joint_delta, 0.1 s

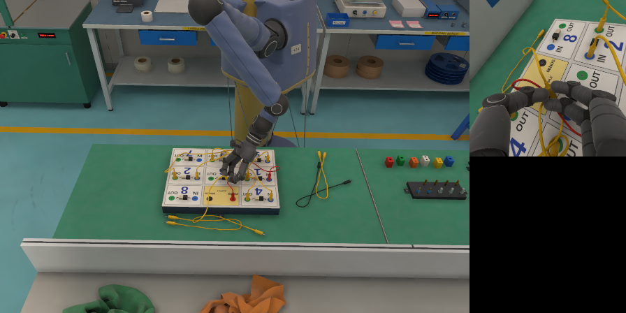R joints -14 128 -20 125 -69 -18 -22, 431 -813 89, -6 -65 -76, -89 37 -25, 0, tips 0 -9 160, 15 14 162, -15 4 155. Torso joints 554. Base. Camera 1166 -1551 1194, -50 53 -68, 71 70 2

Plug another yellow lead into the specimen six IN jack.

R526497468507506490489500t500516488i500480490m500498499 B500500500
